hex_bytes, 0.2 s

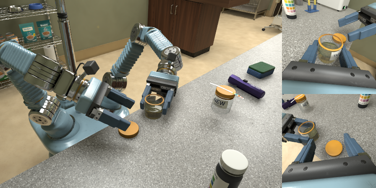R -28 348 414, 88 47 -8, -9 0 -100, 78. L 49 370 476, -33 26 -91, -94 0 34, 57. Camera 1312, 2 57 82, 100 -3 0

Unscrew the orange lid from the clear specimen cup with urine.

99E69180F7A67EA83D2AF8008008018008008007EF
